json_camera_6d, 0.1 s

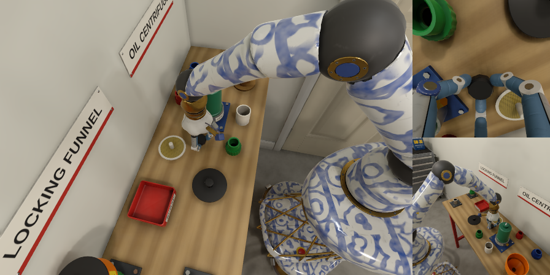R -20 5 730, 6 51 86, -96 26 -9, 34, tips 0 -25 146, 21 11 145, -22 12 145. Base. Camera 665, -6 -50 -86
{"arm": {"position": [-0.020, 0.005, 0.730], "rotation": [0.270, 0.822, -0.502, -0.961, 0.261, -0.089], "gripper": 0.034, "thumb": [0.000, -0.025, 0.146], "index": [0.021, 0.011, 0.145], "middle": [-0.022, 0.012, 0.145]}, "base": [0.000, 0.000, 0.000]}

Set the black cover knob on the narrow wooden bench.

{"arm": {"position": [-0.020, 0.006, 0.730], "rotation": [0.272, 0.821, -0.501, -0.960, 0.263, -0.090], "gripper": 0.018, "thumb": [0.000, -0.013, 0.141], "index": [0.008, 0.003, 0.139], "middle": [-0.007, 0.001, 0.137]}, "base": [0.000, 0.000, 0.000]}
